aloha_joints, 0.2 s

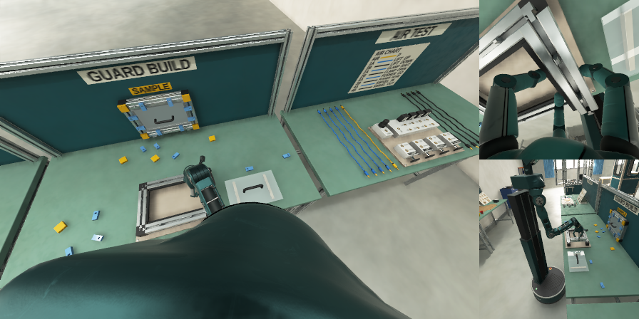R joints -43 4 112 10 -78 166, 346 268 111, 0 0 -100, -53 -85 0, 55, tips 0 -32 151, 39 23 153, -27 15 151. Torso joints 811. Base. Camera 99 16 841, 51 12 -85, 22 -97 0
[-0.742, 0.068, 1.963, 0.178, -1.355, 2.891, 0.37, 0.000, -0.032, 0.151, 0.039, 0.023, 0.153, -0.027, 0.015, 0.151, 0.811, 0.000, 0.000, 0.000]

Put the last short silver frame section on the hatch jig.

[-0.737, 0.052, 1.914, 0.183, -1.293, 2.874, 0.27, 0.000, -0.023, 0.148, 0.013, 0.007, 0.144, -0.013, 0.008, 0.146, 0.811, 0.000, 0.000, 0.000]
